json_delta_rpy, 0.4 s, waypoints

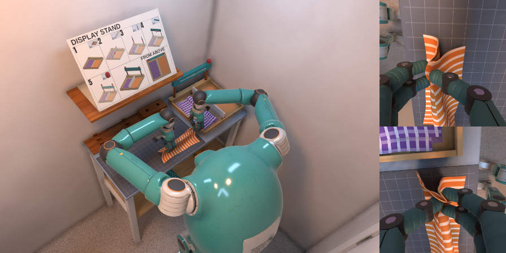R 441 -145 87, 1 0 -100, -99 -14 -1, 0, tips 0 -8 143, 12 7 145, -12 4 145. L 414 51 88, 1 -1 -100, 99 13 1, 0, tips 0 -8 141, 12 -25 146, -12 -23 146. Base. Camera -298 478 1270, 50 -39 -77, -53 -84 8

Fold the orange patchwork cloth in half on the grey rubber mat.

{"right": {"position": {"x": -50.3, "y": -7.0, "z": 37.9}, "rotation": {"roll": -0.1, "pitch": 0.4, "yaw": 0.0}, "thumb": {"thumb_x": 0.0, "thumb_y": 16.7, "thumb_z": -8.9}, "index": {"index_x": 0.0, "index_y": -13.6, "index_z": -6.2}, "middle": {"middle_x": 0.0, "middle_y": -14.7, "middle_z": -7.2}}, "left": {"position": {"x": -50.3, "y": -6.4, "z": 38.3}, "rotation": {"roll": 0.1, "pitch": 0.4, "yaw": 0.0}, "thumb": {"thumb_x": 0.0, "thumb_y": -11.6, "thumb_z": -8.1}, "index": {"index_x": 0.0, "index_y": 12.6, "index_z": -3.6}, "middle": {"middle_x": 0.0, "middle_y": 15.3, "middle_z": -5.3}}, "base": {"forward": 0.1, "left": -0.1, "turn_left": 0.0}}
